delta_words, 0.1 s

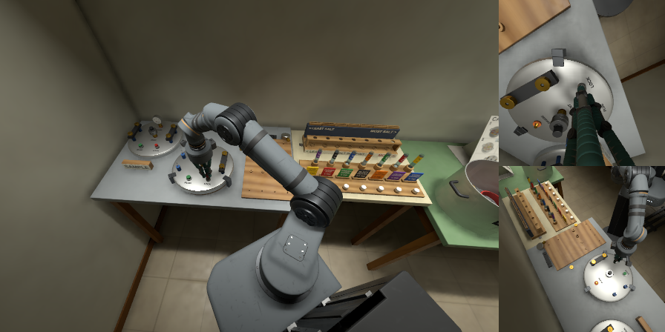R -201 734 543, -1 100 4, 18 4 -98, 15. Base. Head -28 51. Camera 832, 0 78 63, 100 0 0

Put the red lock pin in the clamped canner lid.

R down 2 close 7 B500500500
